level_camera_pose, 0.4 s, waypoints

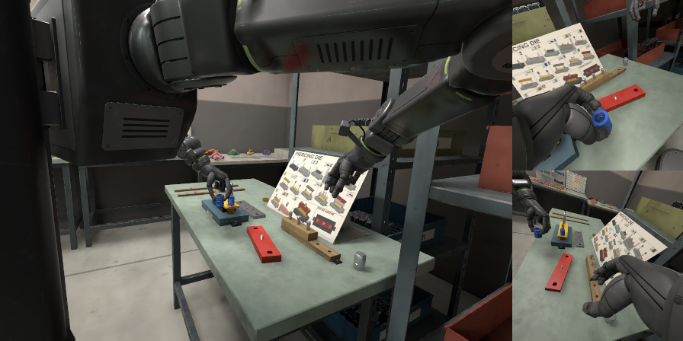R 187 141 565, -37 93 3, 9 0 100, 40, tips 12 13 105, 20 65 106, 5 66 106, -8 34 55, -17 33 50. L -110 232 771, 12 91 -40, -96 0 -28, 22, tips 13 -21 104, 20 -55 106, 5 -56 105, -9 -36 47, -18 -35 43. Base. Camera 372, 1 18 98, 100 -4 0
R547535391463593503509500600040t500500500i500500500m500500500r500500500l500500500 L473558443512591460404500472022t500500500i500500500m500500500r500500500l500500500 B500500500

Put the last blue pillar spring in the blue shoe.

Rt500499500 L464549482517591463408500460007t501490498i499507498m500504499
